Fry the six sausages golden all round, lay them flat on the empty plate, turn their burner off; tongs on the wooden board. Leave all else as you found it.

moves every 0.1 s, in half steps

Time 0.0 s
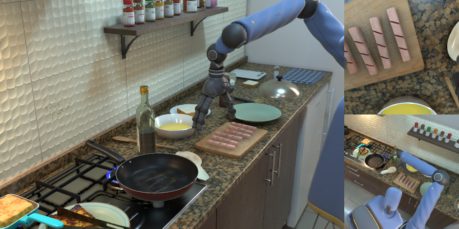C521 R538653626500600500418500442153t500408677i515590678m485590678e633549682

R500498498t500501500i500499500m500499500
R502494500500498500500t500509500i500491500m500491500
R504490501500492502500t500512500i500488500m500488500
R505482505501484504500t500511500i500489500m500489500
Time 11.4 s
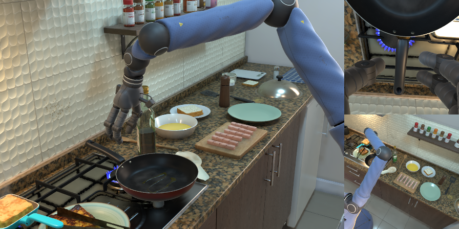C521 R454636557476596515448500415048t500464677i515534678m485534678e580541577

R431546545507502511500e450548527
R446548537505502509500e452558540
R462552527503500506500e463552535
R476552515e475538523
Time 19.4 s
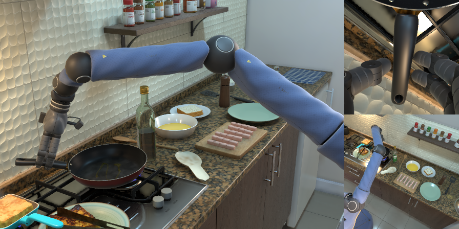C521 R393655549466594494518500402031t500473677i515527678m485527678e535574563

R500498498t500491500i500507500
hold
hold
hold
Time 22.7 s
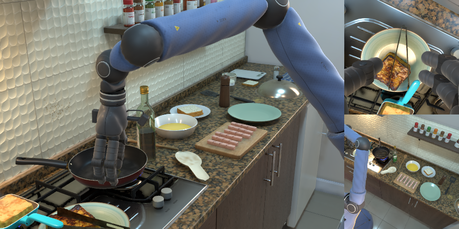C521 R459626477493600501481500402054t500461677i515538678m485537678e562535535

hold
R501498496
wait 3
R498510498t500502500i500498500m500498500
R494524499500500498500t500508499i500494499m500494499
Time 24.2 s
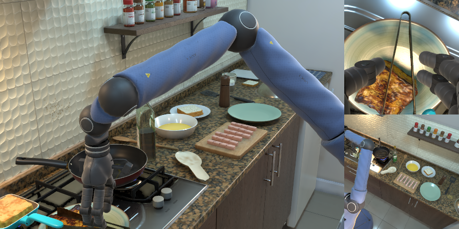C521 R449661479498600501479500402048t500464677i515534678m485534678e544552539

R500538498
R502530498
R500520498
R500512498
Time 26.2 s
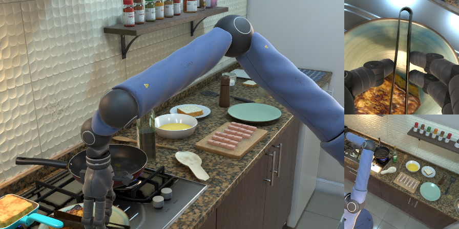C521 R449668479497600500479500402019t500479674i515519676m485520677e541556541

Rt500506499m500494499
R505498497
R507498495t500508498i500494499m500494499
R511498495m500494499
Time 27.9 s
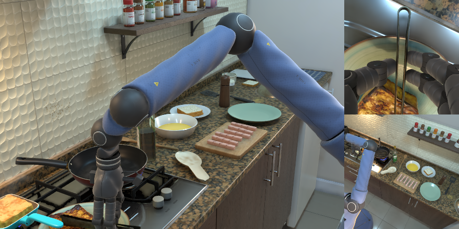C521 R455667478497600500479500402011t500482676i515515677m485516678e543555545

R509460495e514482490
R511446495e520472487
R519434493t500511496i500491497m500492497e526468489
R527426492t500512495i500490496m500490497e533466493
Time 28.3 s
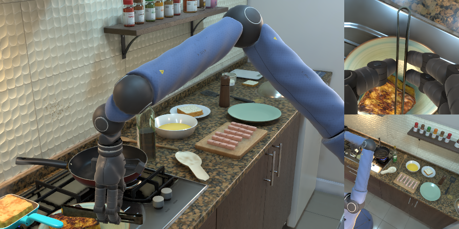C521 R458656477497600500479500402011t500482676i515515677m485516678e548549543

R538424489502500502500t500514494i500488495m500489496e541464498
R548424487t500515494m500488496e546462502
R555424485502500502500e550460503
R552430487501500504500e548466505
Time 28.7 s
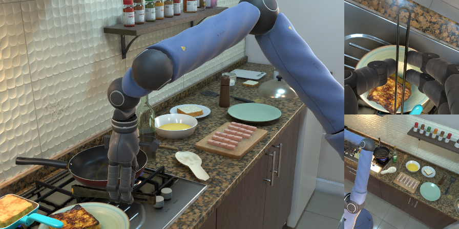C521 R467640475495600501479500402010t500482676i515514677m485516678e559540544

R540448489e534476503
R525468491e518486499
R511486493
hold
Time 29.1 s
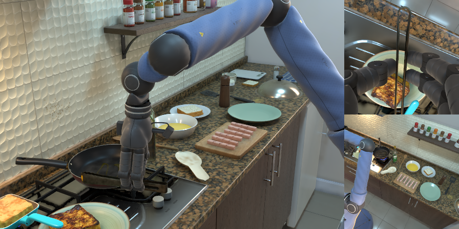C521 R473633474493600501479500402010t500482676i515514677m485516678e565536544

hold
hold
B497501501
B488500501
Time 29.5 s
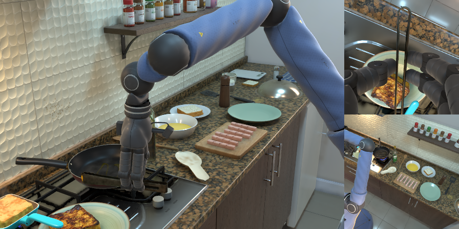C521 R473633474494600501479500402010t500482676i515514677m485516678e565536544

B476500501
B464500502
B454499502
B445499503
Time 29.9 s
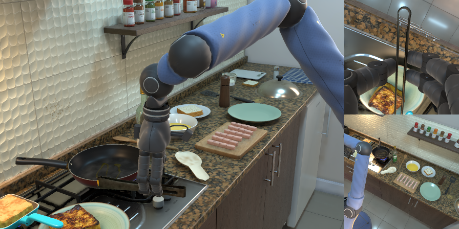C521 R487633467494600501480500402010t500482676i515514677m485516678e578535538

B440499503
B437499503
B437499503
B439499503
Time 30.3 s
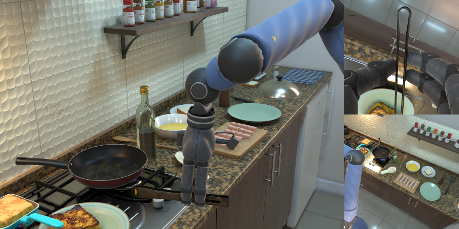C521 R512633455494600501481500402010t500482676i515514677m485516678e602535527

B444499503
B451499503
B462499502
B473499501
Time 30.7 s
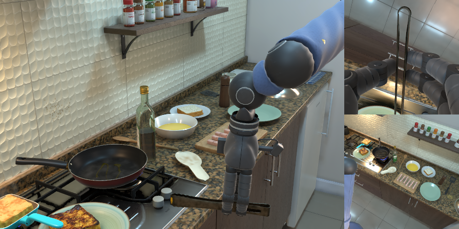C521 R532632447494600501482500402010t500482676i515514677m485516678e620536519

B487500501
hold
hold
hold
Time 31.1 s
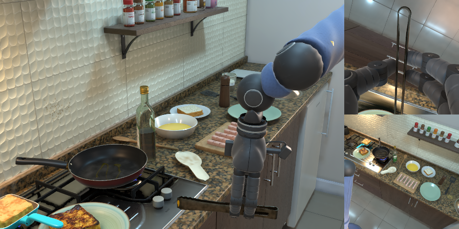C521 R534633445494600501482500402010t500482676i515514677m485516678e623536518

hold
hold
hold
hold
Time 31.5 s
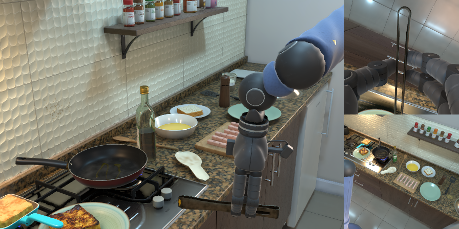C521 R534632445494600501482500402010t500482676i515514677m485516678e624535518

R500498498
R503492496
R503486496e498490500
R503478496e496482501
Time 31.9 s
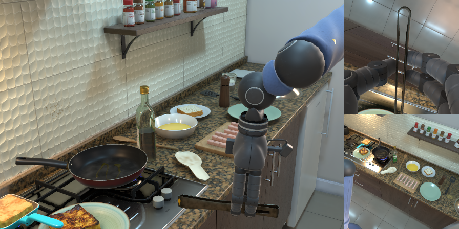C521 R534632445494600501482500402010t500482676i515514677m485516678e624535518

R500472498e494476501
R500468498e496470501
R501460496e496462499
R503452496e498458500
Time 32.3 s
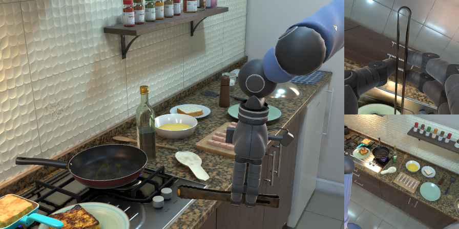C521 R534624445494600501482500402010t500482676i515514677m485516678e624527518

R503446496e500458498
R502446498e500458498
R500454498e496460499
R501456496e496460499
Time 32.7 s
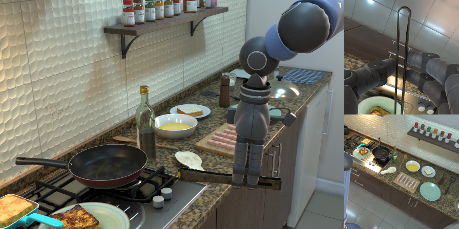C521 R534615445494600501482500402010t500482676i515514677m485516678e624518517

R501456496e496460499
R501456496e496460499
R501454496e496460499
R503454496e498460500
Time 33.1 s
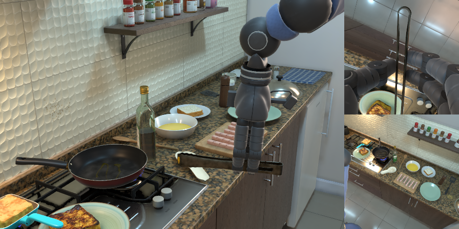C521 R534604445494600501482500402010t500482676i515514677m485516678e624508517

R502456498e498462500
R502460498e496464501
R501460496e496464501
R501460496t500514495i500488495m500487495e496462499
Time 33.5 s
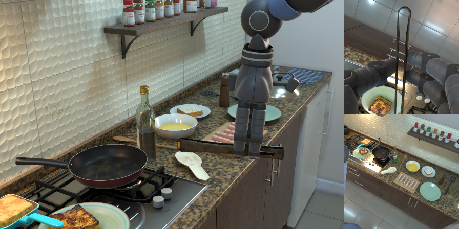C521 R534596445494600501482500402010t500482676i515514677m485516678e624500517

R501456496e496462499
R503456496e496462499
R503458496e496462499
R503458496e496462499
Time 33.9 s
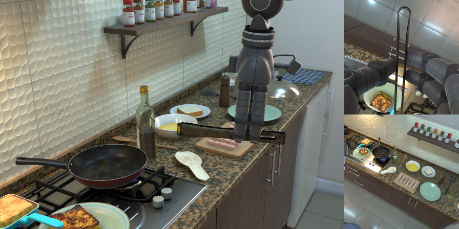C521 R534587445494600501482500402010t500482676i515514677m485515678e624491517

R501456496e496462499
R501456496e496462499
R502458498e496460501
R503458496e496460501
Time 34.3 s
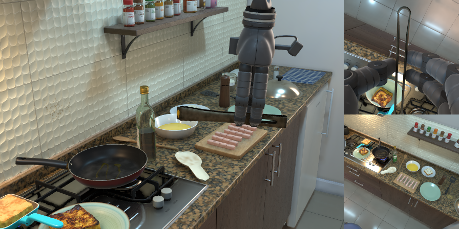C521 R534578445494600501482500402010t500482676i515514677m485515678e624482517

R501454496e496460499
R501452496e496460499
R503456496e496460499
R503456496e496460499
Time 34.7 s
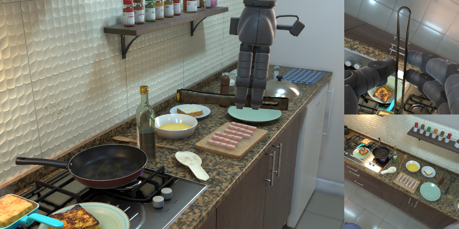C521 R534568445494600501482500402010t500482676i515514677m485515678e624472517

R503456496e498462500
R501456496e498462500
R501458496e496462499
R503458496e496462501
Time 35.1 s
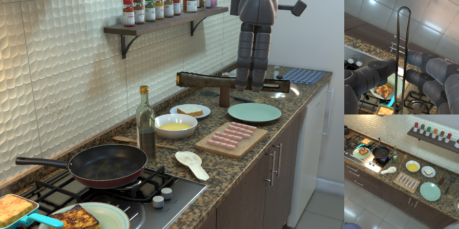C521 R534559445494600501482500402010t500482676i515514677m485515678e625463517

R503460496e496462501
R502456498e496460499
R501456496e496460499
R501460496e494464501
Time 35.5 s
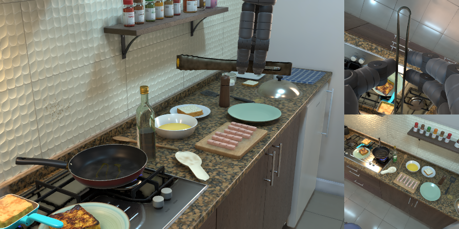C521 R534551445494600501482500402010t500482676i515514677m485515678e624454517

R503468496e492466503
R503476496e494474503
R503484496e494486501
R503490496
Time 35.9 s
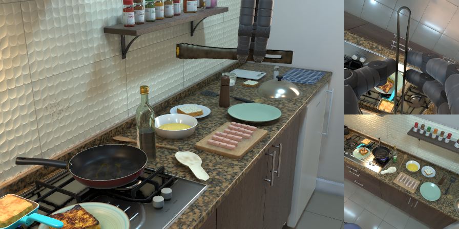C521 R534546445494600501482500402010t500482676i515514677m485515678e624448518

hold
hold
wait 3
R501498496
R501500496
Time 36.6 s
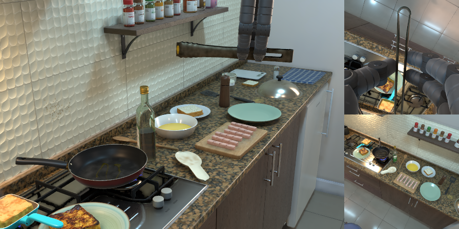C521 R534545445494600501482500402010t500482676i515514677m485515678e624448518

R501502494
R501502492
R501502492500498500500
R501504492500498498500
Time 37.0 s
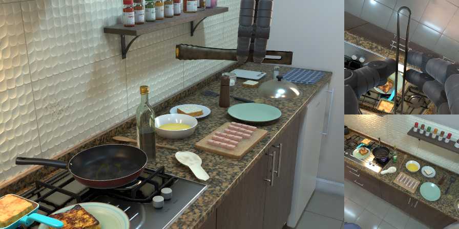C521 R534546445494600501482500402010t500482676i515514677m485515678e623449518

R501504492e484512502
R499506490
R499506490
R499508490498498498500
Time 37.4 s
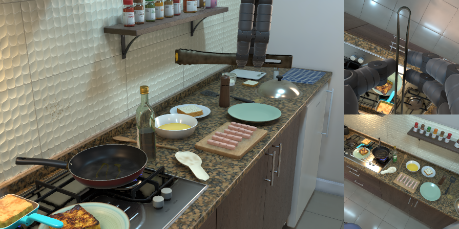C521 R534548444495600501483500402010t500482676i515514677m485515678e621450518

R501508490e477518503
R499510490500500498500e475520503
R497510490500500498500e476518499
R498510488499500496500e478518499
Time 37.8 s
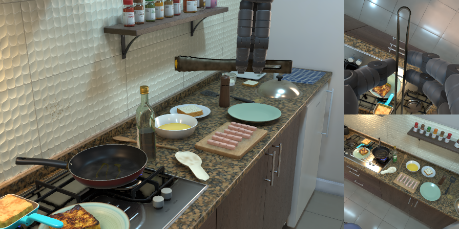C521 R533550442497600500483500401010t500482676i515514677m485515678e617454518

R499510490e478518501
R499510490500500498500e476520501
R497508490499502496500e474522500
R497510492499502496500e474524500
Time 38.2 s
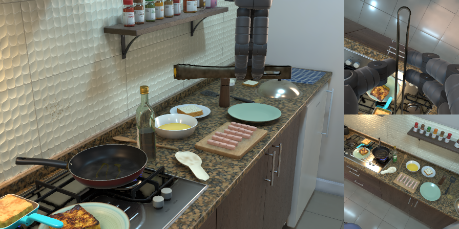C521 R533554440500600499483499401010t500482676i515514677m485515678e612458518

R497508494499502496500e476524501
R495510493499504496500e474526500
R494508497499506496500e471526502
R494508499499506494500e471528504
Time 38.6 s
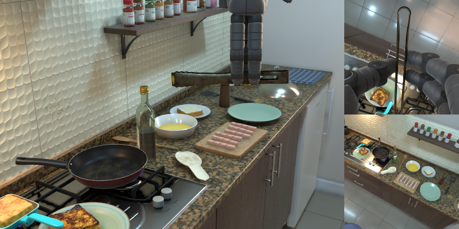C521 R531556440504600498480499402010t500482676i515514677m485515678e607462519

R494506501499506494500e471530504
R492506503499508494500e473532506
R491506509499510494500e473534508
R485508522497518492500
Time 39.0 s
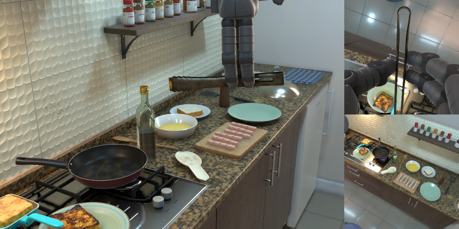C521 R529558442508600496474498403010t500482676i515514677m485515678e602469521

R475512547494530487500
R470514571492540485500e488532541
R473514575492540487500e496528546
R478512570493534489500e497528548
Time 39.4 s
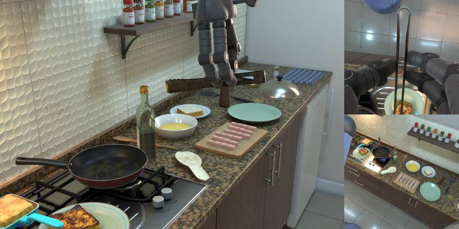C521 R523561455516598487450497414010t500482676i515514677m485515678e600475530

R486512561493530493500e497530550
R489512553495526493500
R491512551495526495500
R491512551495526495500
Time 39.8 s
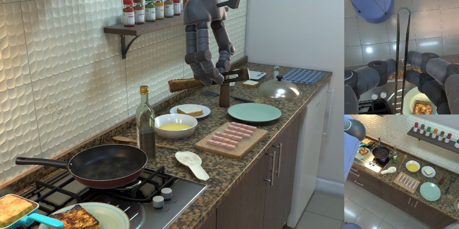C521 R520564468518596478432496427010t500482676i515514677m485515678e600482542

R493512552495524495500
R493512552495522495500
R493514550494522497500
R495514548494522497500
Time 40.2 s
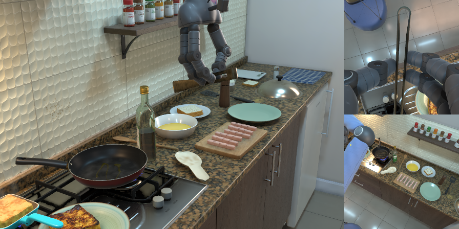C521 R518567478518594472422496438010t500482676i515514677m485515678e602489554

R499514548494522497500
R499514548494522497500e512546556
R499516548494522497500e510550556
R499516548494522497500e515548555
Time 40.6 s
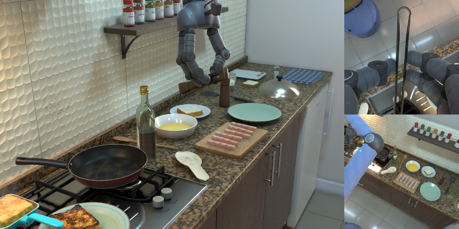C521 R517571491514592464411495454010t500482676i515514677m485515678e606498567

R501516549494520497500e519548553
R503516551494520499500e521552555
R505516551494522499500e525552556
R507516551494522499500e527556556
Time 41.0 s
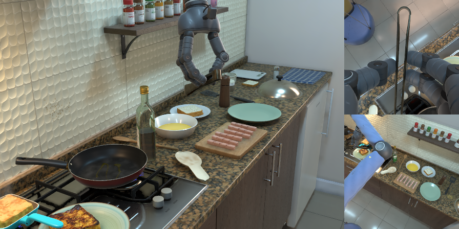C521 R517576503509590458405495469010t500482676i515514677m485515678e611508579

R507516551494522499500e527556552
R507518553492522499500e529558552
R509520554492520499500e531560551
R511520554494522499500e537562552
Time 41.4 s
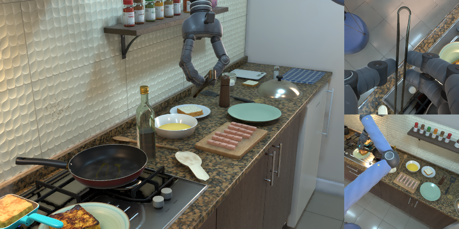C521 R518580515502588452401494485010t500482676i515514677m485515678e619520591

R510520556494522501500e540564550
R512520556492522501500e542566548
R514520557492522501500e546564547
R516520557492522501500e545566543
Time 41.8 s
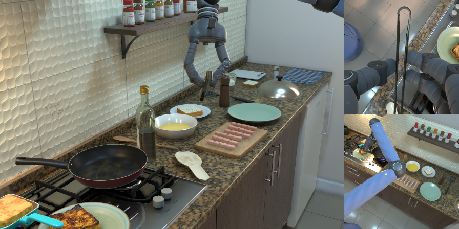C521 R520584526494585448400494500010t500482676i515514677m485515678e628534602

R517518555494520501500e549566541
R519518553494520501500e547568537
R517516551494520501500e546564533
R517516549494518501500e546562531
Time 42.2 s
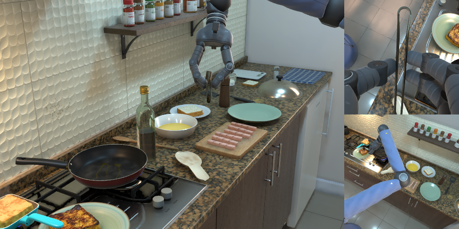C521 R524589540484582445402493518010t500482676i515514677m485515678e639548611

R518514547494516503500e547556527
R520514547494516503500e547558525
R520512545494516503500e546556520
R519510541494516501500e540550516
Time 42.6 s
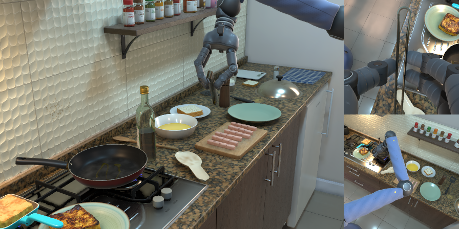C521 R527593551475578443405492531010t500482676i515514677m485515678e649560616

R519510541494516501500e542548514
R519510541494514503500e542548514
R521508541495514503500e543546512
R521504539495514503500e539546509
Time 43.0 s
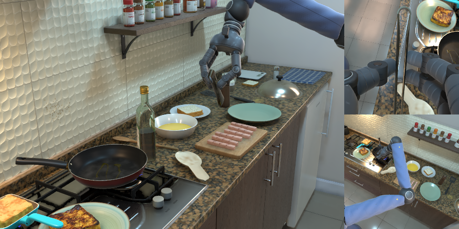C521 R531596561467575443409492542010t500482676i515514677m485515678e659570619

R519502539494512503500t500515494i500489496e537542507
R517504537493512505500e540546505
R517502539495514505500e538544505
R519500539495512503500e536540503
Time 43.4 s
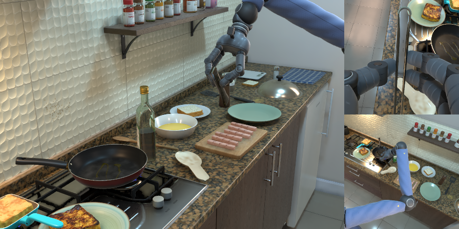C521 R534597570459571443414491551010t500482676i515514677m485515678e668579621

R519496537494512503500e532536502
R519496537493512505500e536540501
R519496537495512505500e536542499
R517496535495512505500e535538499
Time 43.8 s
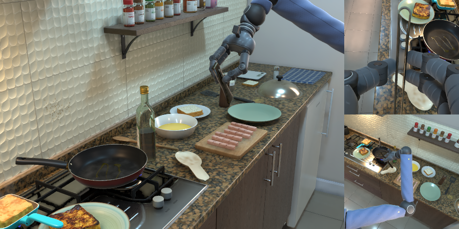C521 R538596579452567444420491559010t500482676i515514677m485515678e675587621

R516494532493512505500e533534498
R517494535493514505500e540530500
R521494539493516507500e554526501
R521494537495518507500e562520503
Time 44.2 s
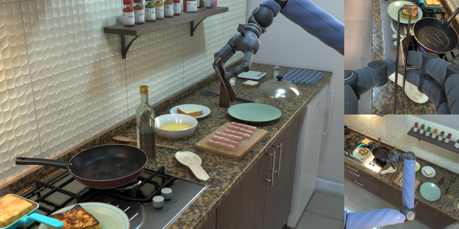C521 R541596588443562446427491567010t500482676i515514677m485515678e684593621

R520496533495518507500
R518498527495516507500
R517500523495516507500
R515500520495516507500
